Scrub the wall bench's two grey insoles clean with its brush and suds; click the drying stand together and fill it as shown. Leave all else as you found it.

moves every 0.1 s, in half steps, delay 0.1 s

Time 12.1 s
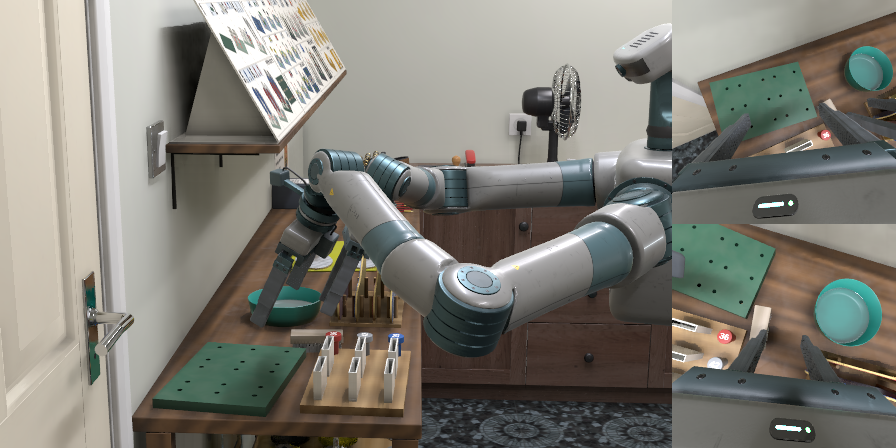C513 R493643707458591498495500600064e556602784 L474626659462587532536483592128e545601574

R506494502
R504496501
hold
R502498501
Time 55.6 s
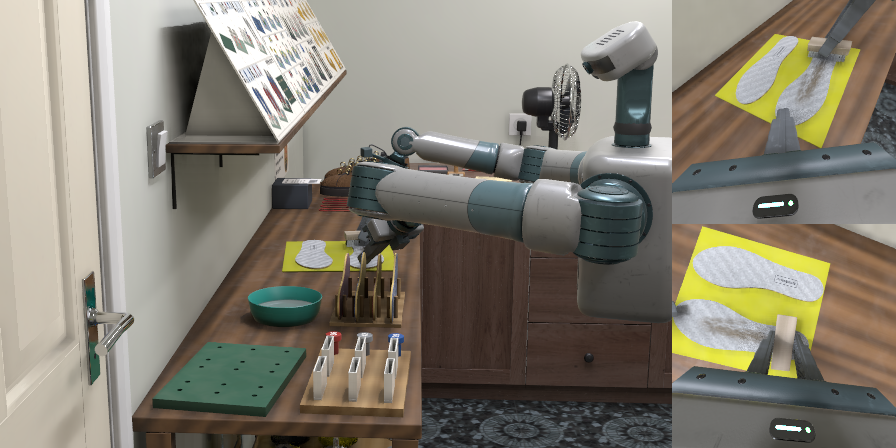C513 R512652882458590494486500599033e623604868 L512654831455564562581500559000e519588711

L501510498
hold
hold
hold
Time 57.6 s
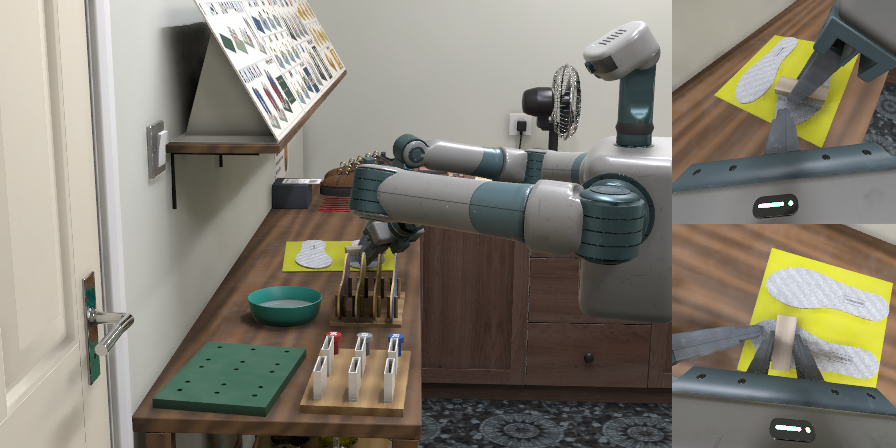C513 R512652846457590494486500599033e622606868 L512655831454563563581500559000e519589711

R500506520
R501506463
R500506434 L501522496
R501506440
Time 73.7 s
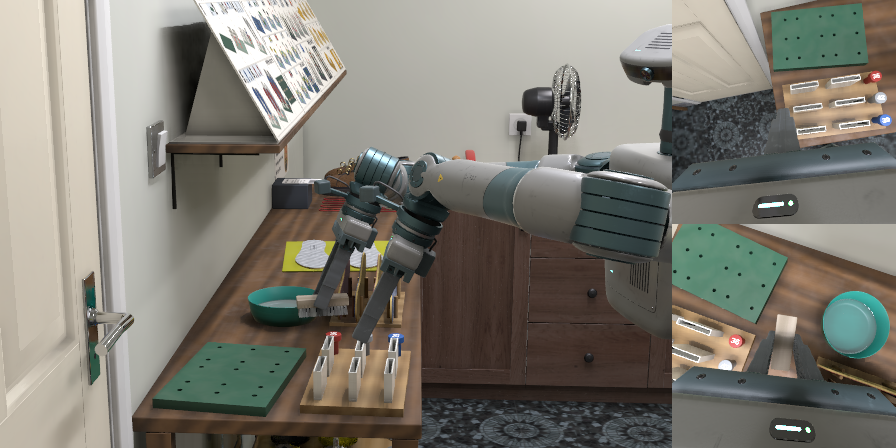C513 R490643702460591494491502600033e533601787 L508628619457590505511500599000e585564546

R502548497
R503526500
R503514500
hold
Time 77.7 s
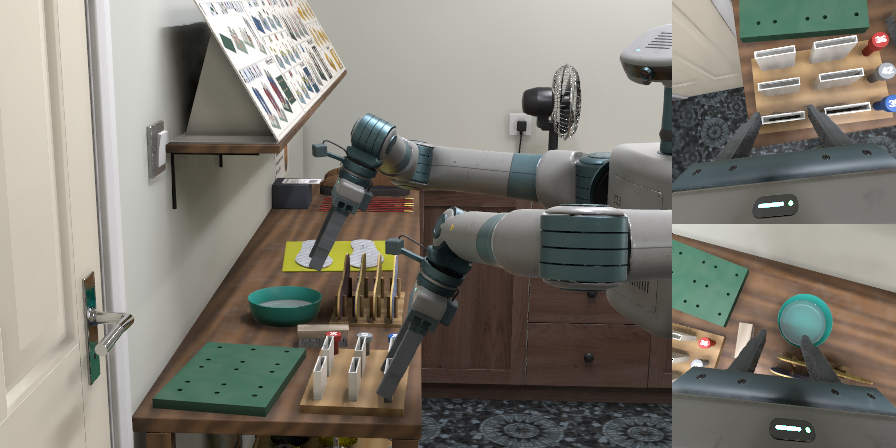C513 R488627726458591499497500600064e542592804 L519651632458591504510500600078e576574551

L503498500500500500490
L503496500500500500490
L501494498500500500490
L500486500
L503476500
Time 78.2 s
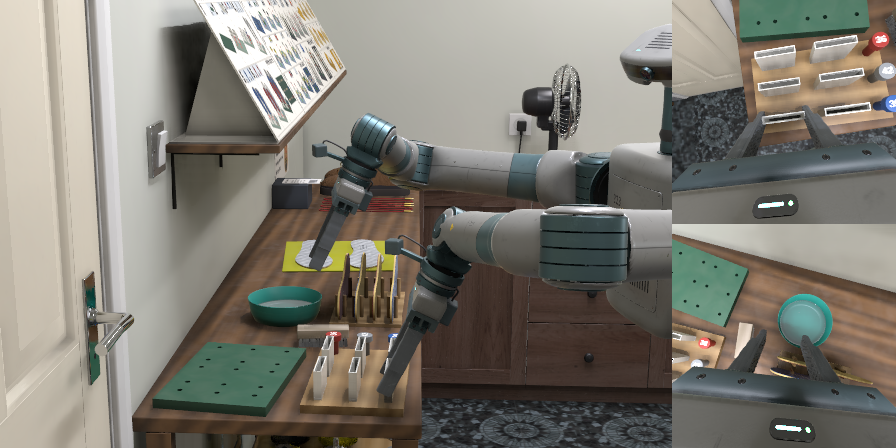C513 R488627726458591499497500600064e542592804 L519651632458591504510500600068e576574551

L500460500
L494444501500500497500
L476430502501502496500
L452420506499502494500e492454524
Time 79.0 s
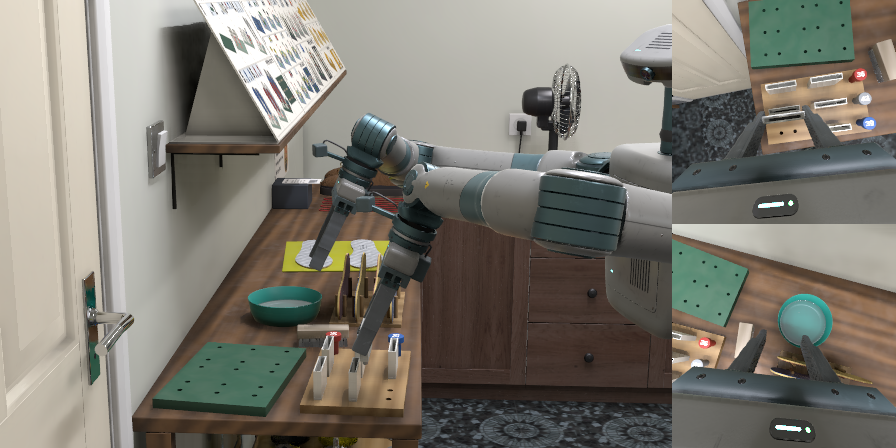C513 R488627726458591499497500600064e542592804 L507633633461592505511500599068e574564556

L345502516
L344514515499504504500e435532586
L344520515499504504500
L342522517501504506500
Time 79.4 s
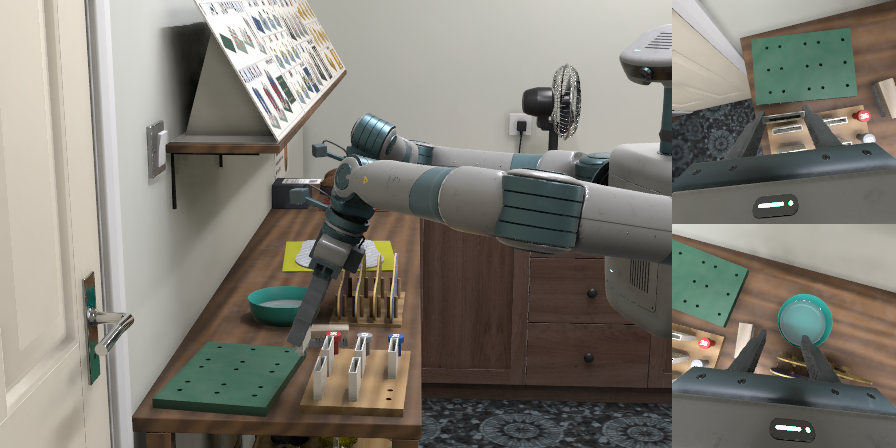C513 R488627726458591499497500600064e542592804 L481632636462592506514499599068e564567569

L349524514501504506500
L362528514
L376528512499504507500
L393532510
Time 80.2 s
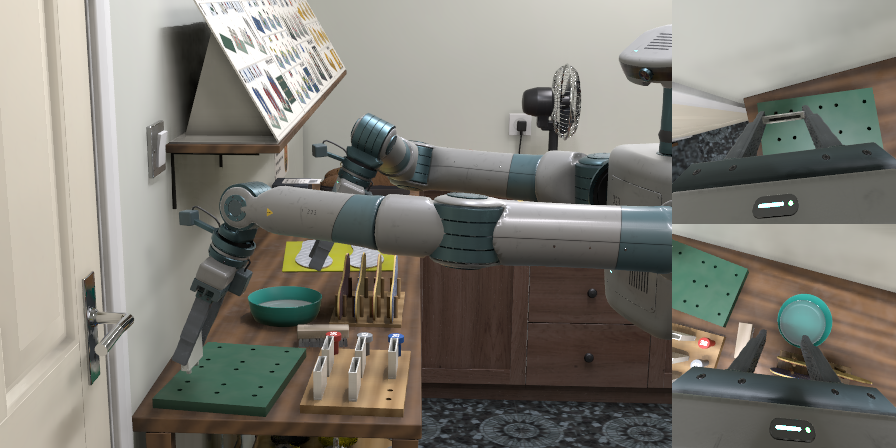C513 R488627726458591499497500600064e542592804 L438642641460591509519499598068e547583608

L497518498
hold
hold
hold
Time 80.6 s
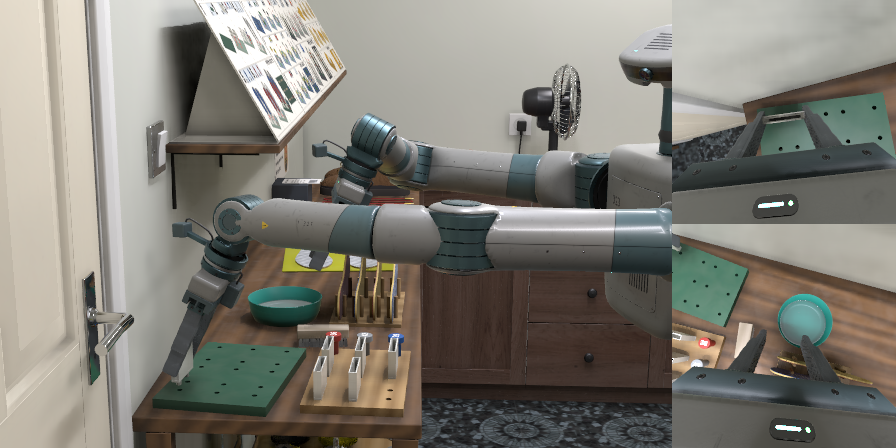C513 R488627726458591499497500600064e542592804 L435646641459591508518500598068e546586612

hold
hold
L504498498
hold
hold
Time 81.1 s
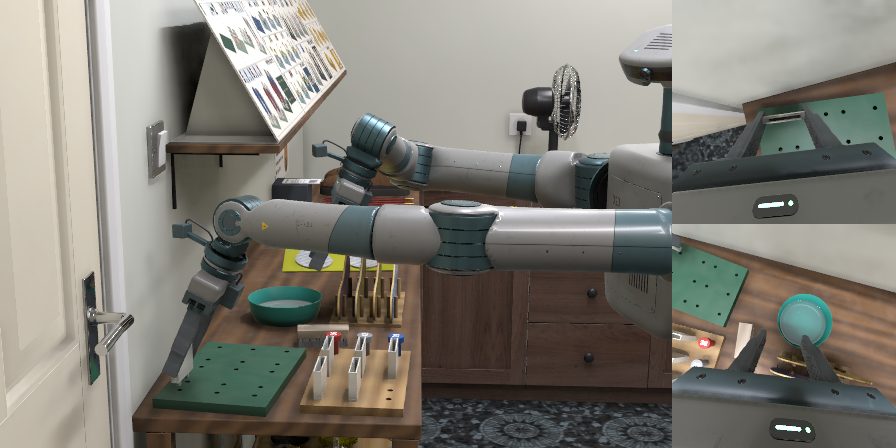C513 R488627726458591498497500600064e542592804 L435646641459591508518500598068e546586612

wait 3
L506500499502502501500
L507502498
L507504498
L508506496
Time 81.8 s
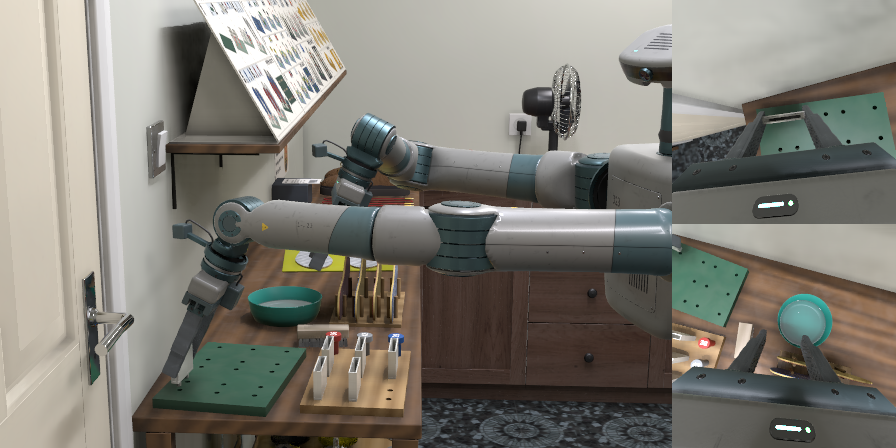C513 R488627726458591498497500600064e542592804 L435647641458591508519500598068e546586611

L507510498
L507512498
L504516498e495508516
L504520498
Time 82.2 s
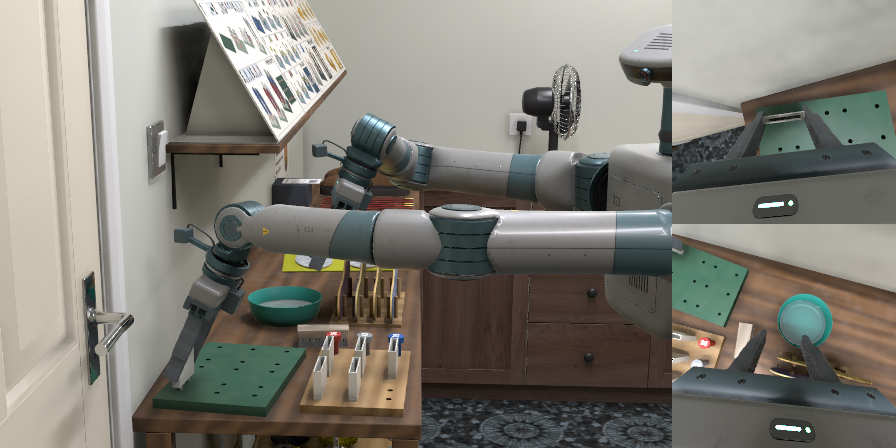C513 R488627726458591498497500600064e542592804 L436648641458590509519500598068e546587610

L503528500
L503532500
L503532500
L503532500
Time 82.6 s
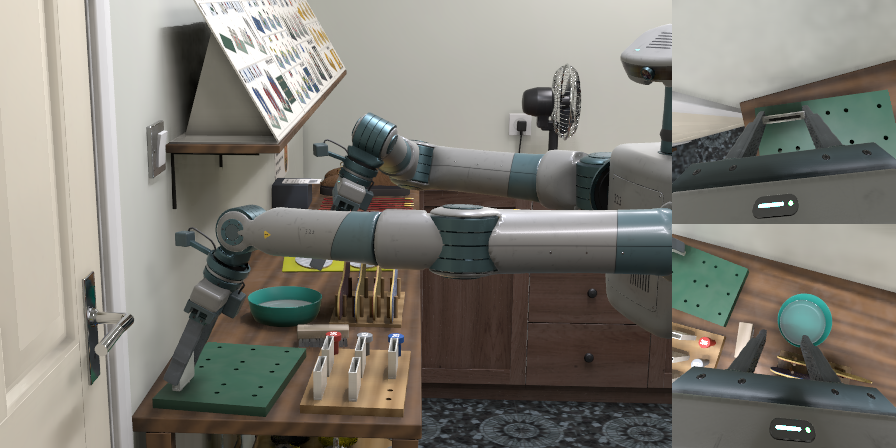C513 R488627726458591498497500600064e542592804 L436650641458590509519500598068e546587610

L504518498
L504510498
L504500498
L504494498
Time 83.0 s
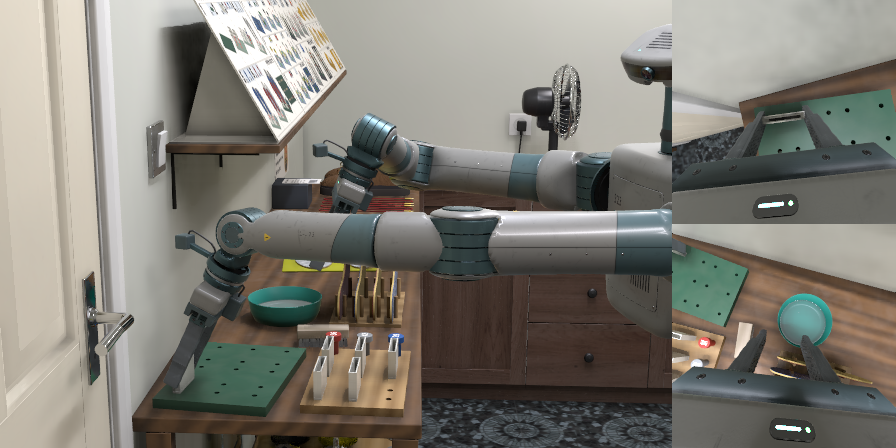C513 R488627726458591498497500600064e542592803 L436651641458590508519500598068e546588610

L506492499
hold
hold
R504496498
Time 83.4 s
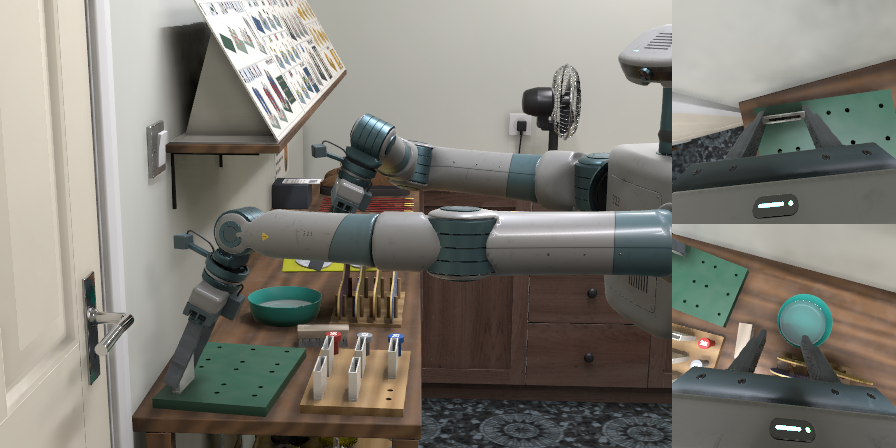C513 R488627726458591499497500600064e542592804 L436651641458591508519500598068e546588610

hold
hold
L506496499
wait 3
L506496499500500500518
hold
hold
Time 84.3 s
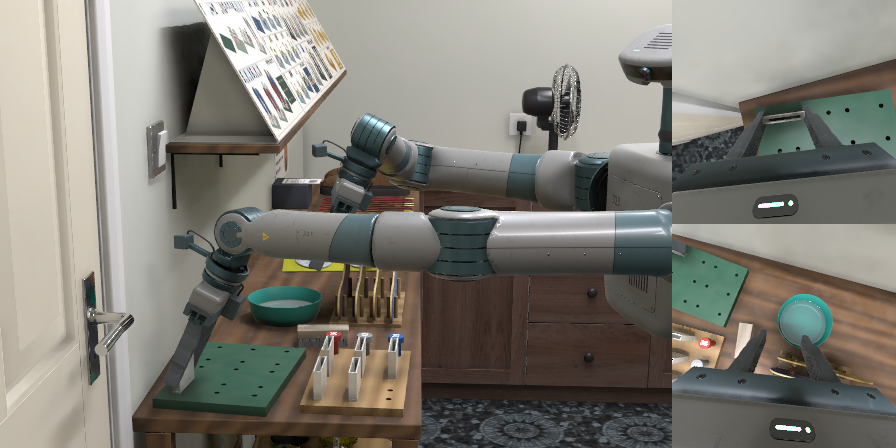C513 R488627726458591498497500600064e542592804 L436651641458590508519500598076e546588610

hold
L505498496
L505490496
L505476496
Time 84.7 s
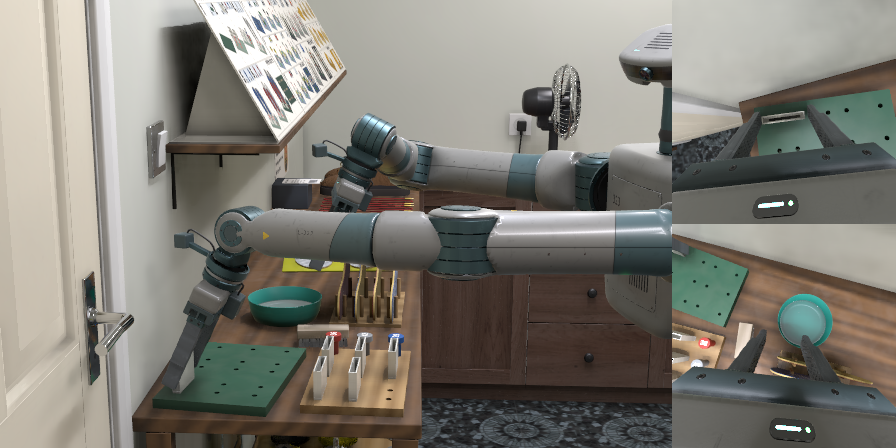C513 R488627726458591498497500600064e542592804 L436650641458591508519500598086e546587610

L507458498
L516442499
L536434503
L562438508
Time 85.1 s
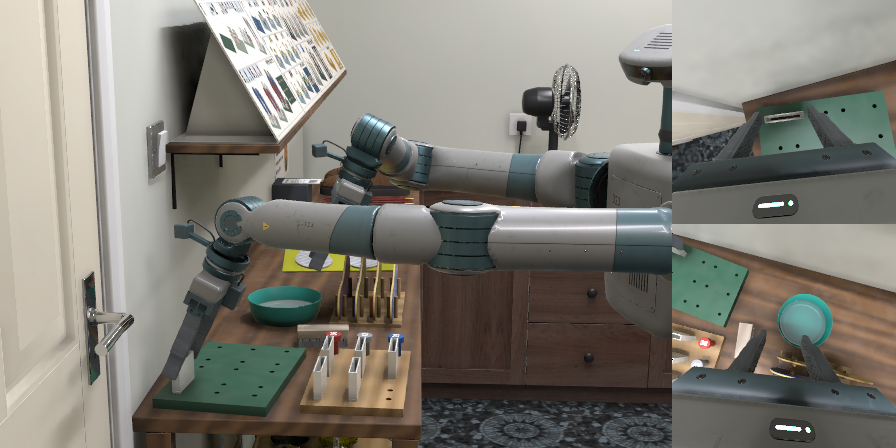C513 R488627726458591498497500600064e542592804 L436645641458591508519500598086e546585609

L587456512500498500500e527456407
L605474516e531460405
L624488520501496498500e535464406
L641494524e537470410
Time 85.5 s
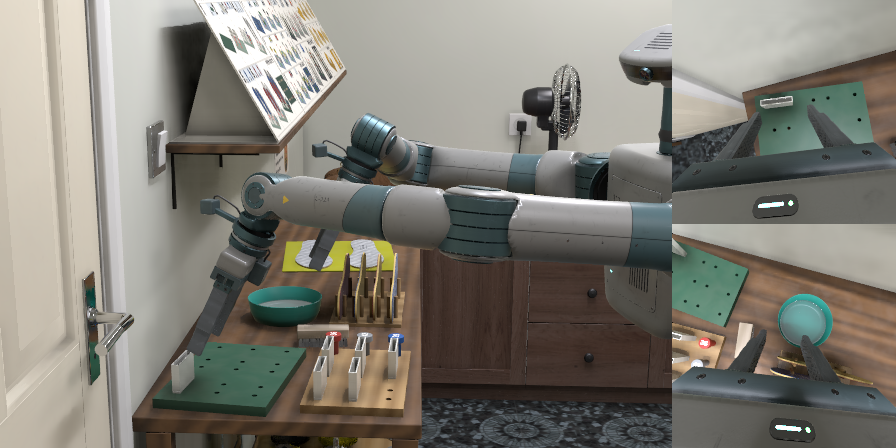C513 R488627726458591498497500600064e542592804 L448637643457590507518500598086e550576594

L659498527501496498500e540470417
L669498528501496498500e539468427
L675500530e537470440
L675498530501496496500e533472452
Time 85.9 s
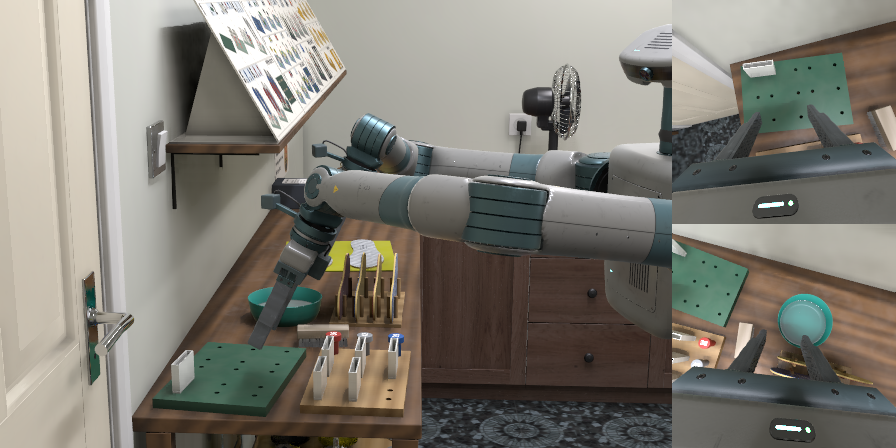C513 R488627726458591498497500600064e542592804 L473636647457590507516500599086e558570578

L673500531501496496500e526474467
L669500530501494496500e520474478
L657504526e514478488
L634506523500496497500
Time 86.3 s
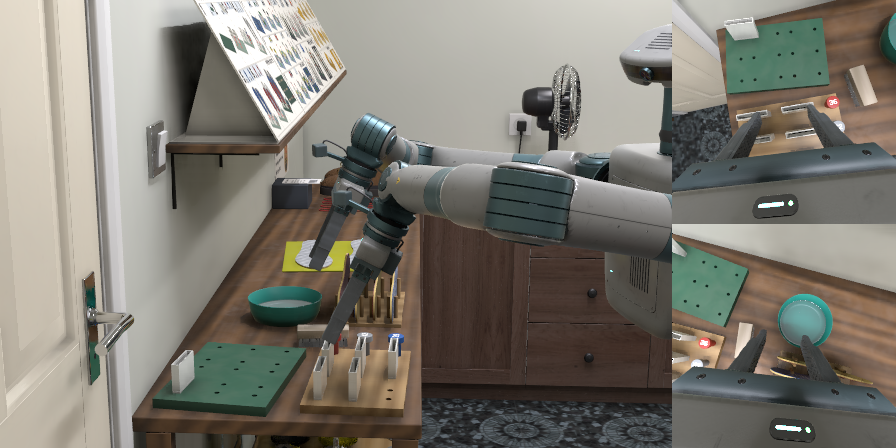C513 R488627726458591498497500600064e542592804 L501636653457590506513500599086e563565571

L603510517
L564510512
L533510506501498498500
hold
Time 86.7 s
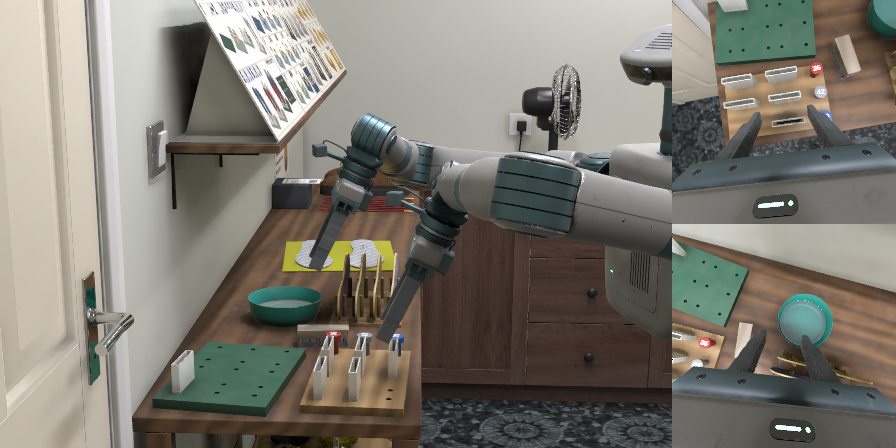C513 R488627726458591498497500600064e542592804 L520637656457590505511500599086e564562571

L507502501
hold
hold
hold
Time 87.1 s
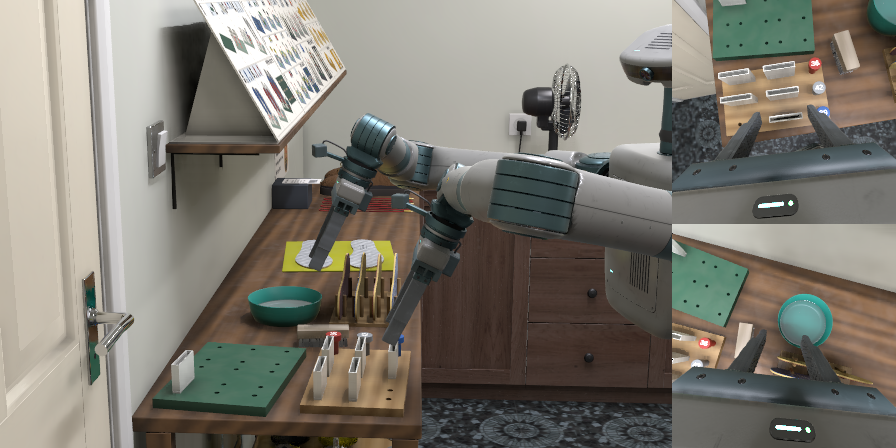C513 R488627726458591499497500600064e542592803 L522638657457590505510499599086e564563571

L501498498
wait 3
L501506498
L500516500498500499500
L500532500
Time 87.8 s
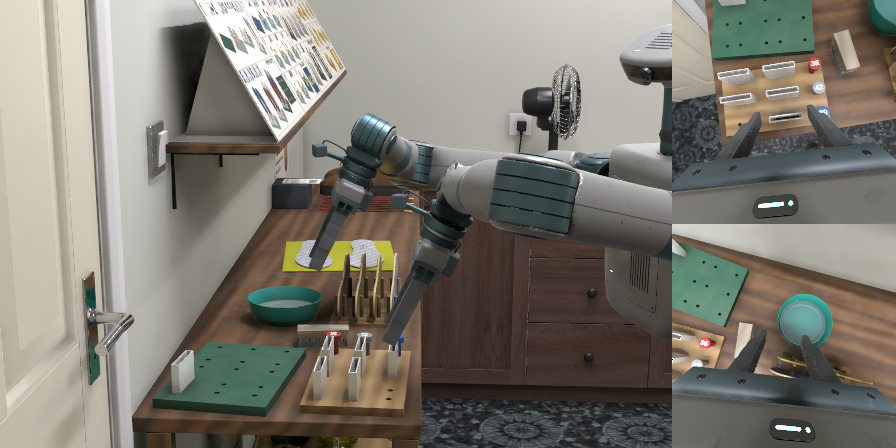C513 R488627726458591498497500600064e542592804 L522639657458590505510500599086e564563571

L499546502
L500554500
L502552501
L503540500
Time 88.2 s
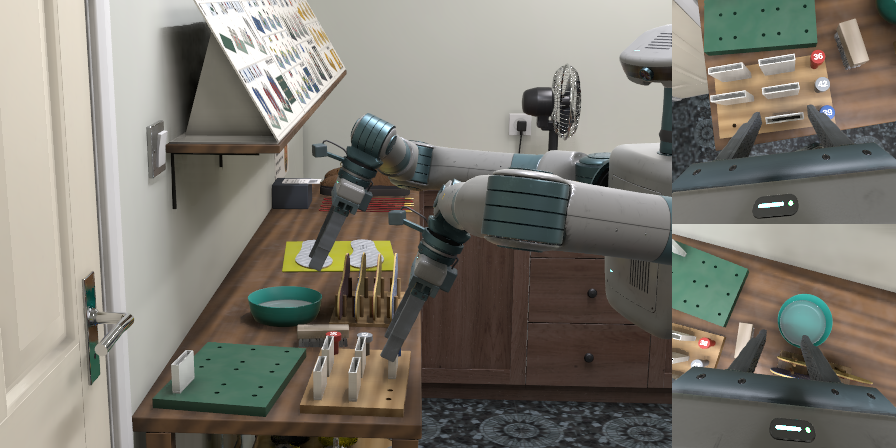C513 R488627726458591499497500600064e542592804 L521646657458591504510500599086e562567572

L503526500
hold
hold
hold
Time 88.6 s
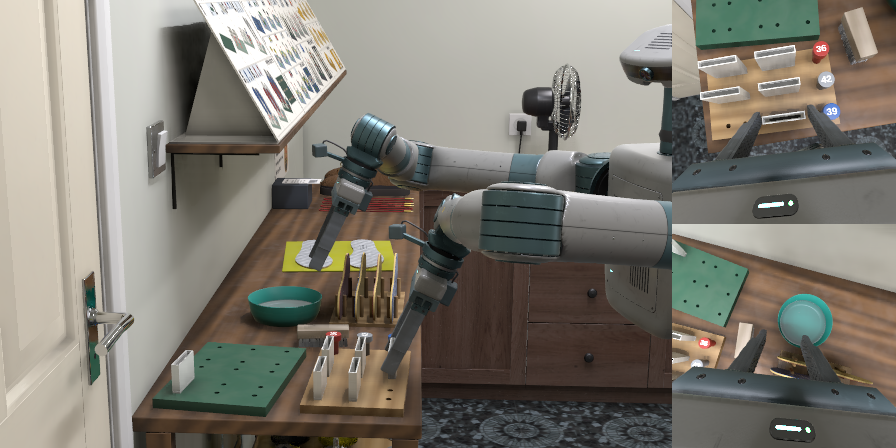C513 R488627726458591498497500600064e542592804 L521651657458591504510500599086e561572572

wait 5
L502498497
Le501496498
hold
hold
hold
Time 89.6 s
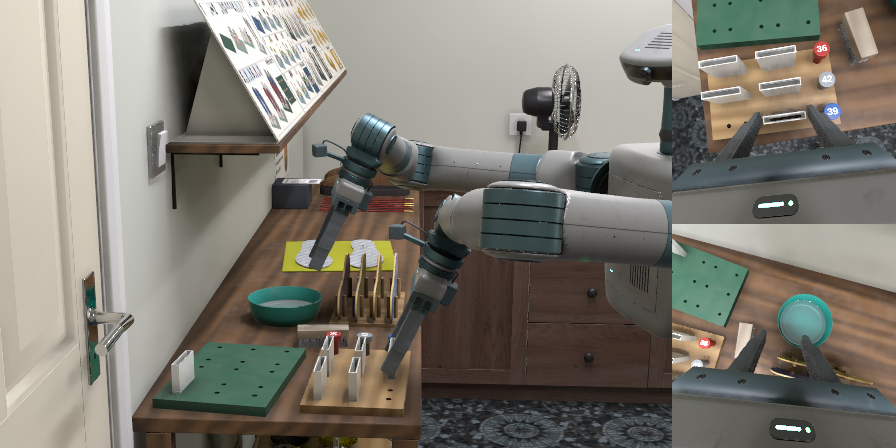C513 R488627726458591498497500600064e542592804 L521651657458591504510500599086e561571572

L501498498500500500460
L501498498500500500460
L501498498500500500460
L503500500500500500490
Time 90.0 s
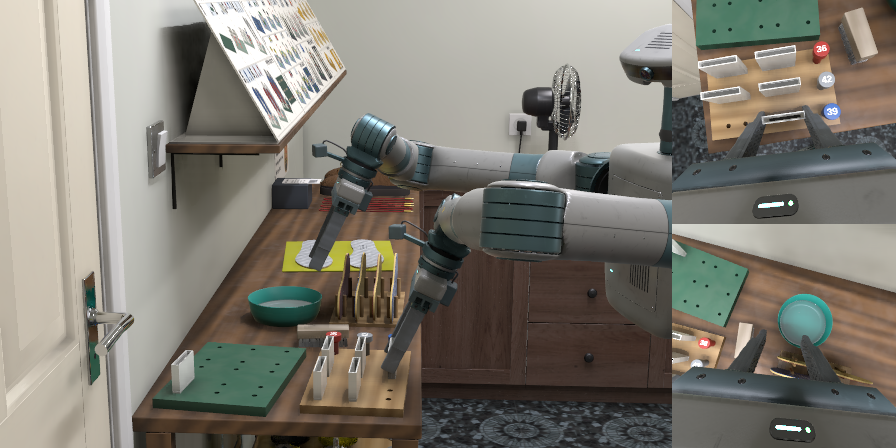C513 R488627726458591499497500600064e542592804 L521651657458591504511500599068e561571572

L503498500500500500490
L503496500500500500490
L503490500
L502478501
L500464500
L489440501500502497500
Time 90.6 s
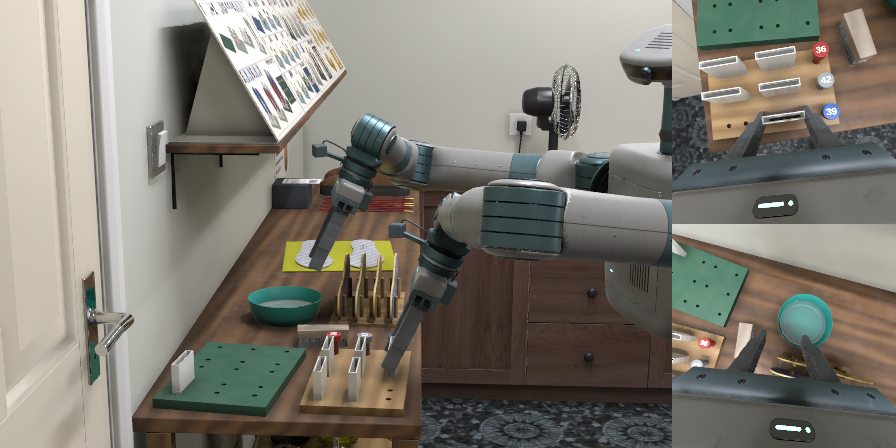C513 R488627726458591499497500600064e542592804 L521650657458591504511500599068e561570572

L472422503
L438412508500502497500
L410418511500502497500e495464529
L376440515500504497500e483480545
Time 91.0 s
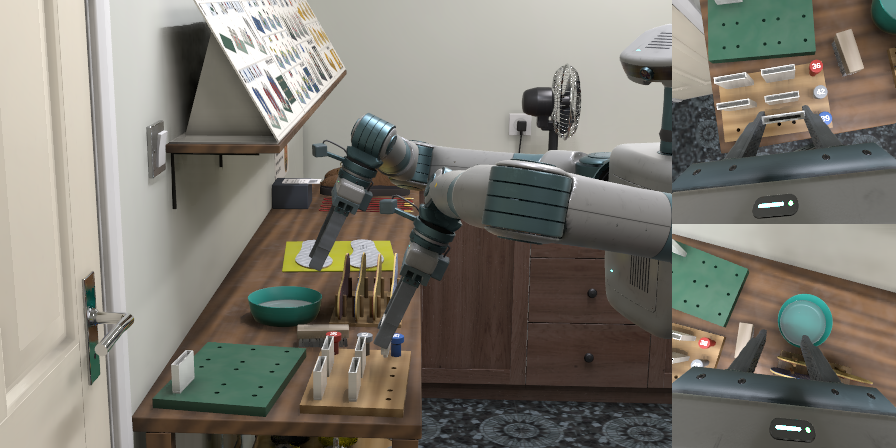C513 R488627726458591499497500600064e542592804 L517639657460591504512500599068e562564573

L357466518
L343492519500506503500
L336510519
L333520519501506506500e451552589
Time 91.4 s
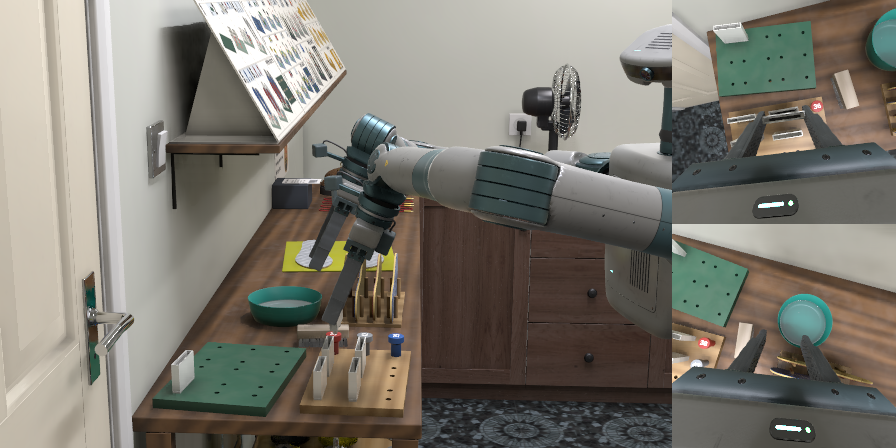C513 R488627726458591499497500600064e542592803 L494631660462593505514500599068e558563581

L334526520e453552603
L346526519499504507500e458554606
L358526516499504507500e463554613
L373528513499504507500e470554616
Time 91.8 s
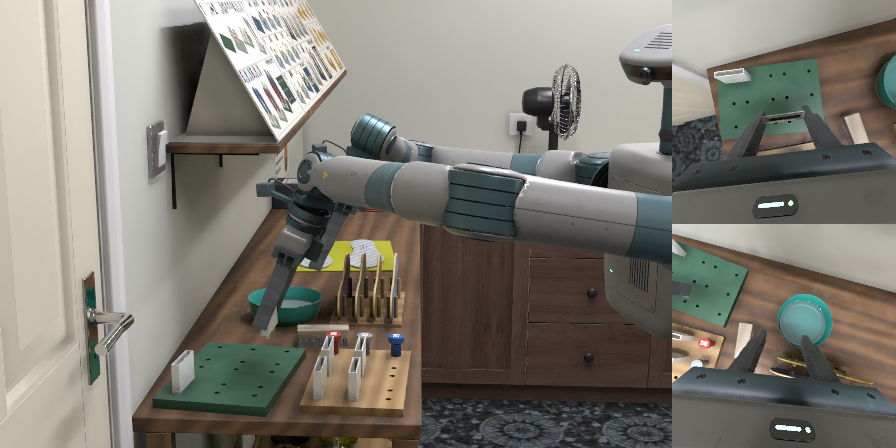C513 R488627726458591499497500600064e542592804 L466635664462592507517500599068e550571597

L387536511
L409540510499502507500
L438540508
L465536503
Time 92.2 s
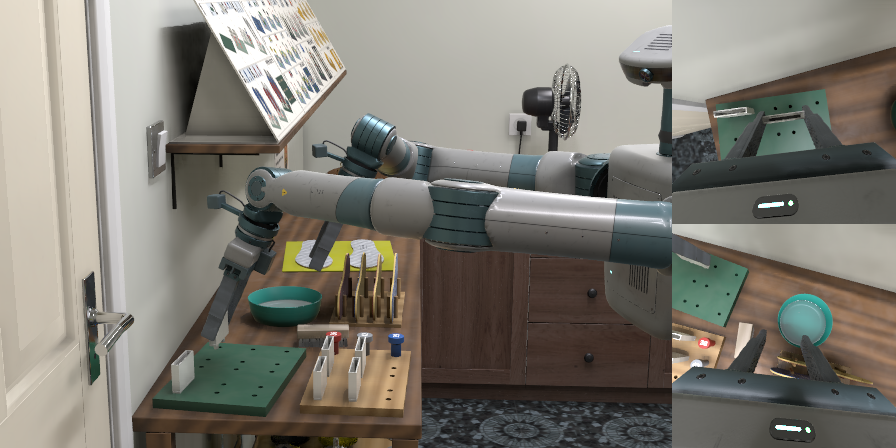C513 R488627726458591499497500600064e542592803 L446641666461592508519500598068e546580617

L487526500
L498516499
hold
L504500498
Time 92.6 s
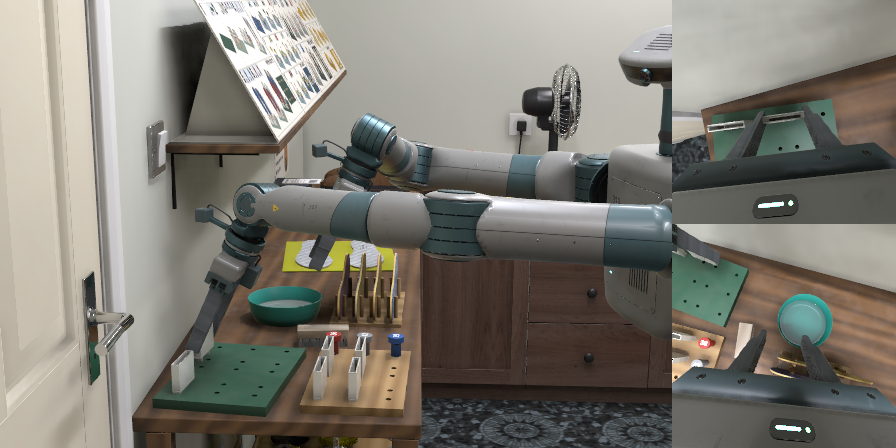C513 R488627726458591499497500600064e542592803 L441646667459591508519501598068e545584623

hold
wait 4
L507498498
hold
hold
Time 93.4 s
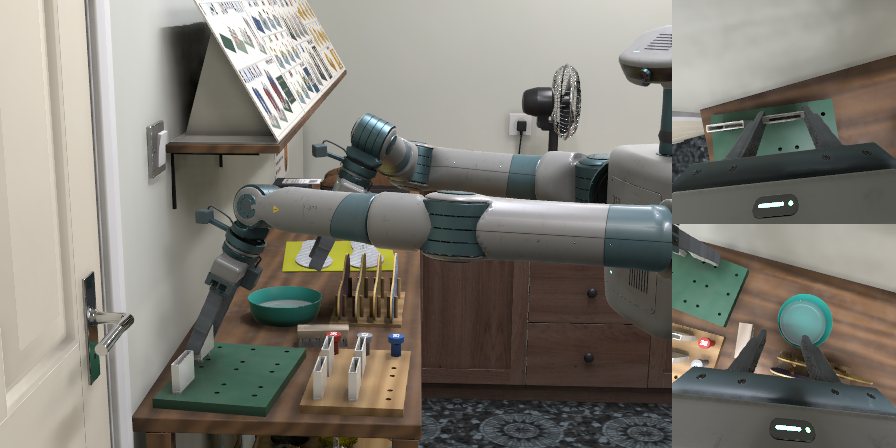C513 R488627726458591498497500600064e542592803 L441647667459591507519501598068e545584623

L504496498
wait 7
L504500498
L505502496501502498500
L505506496
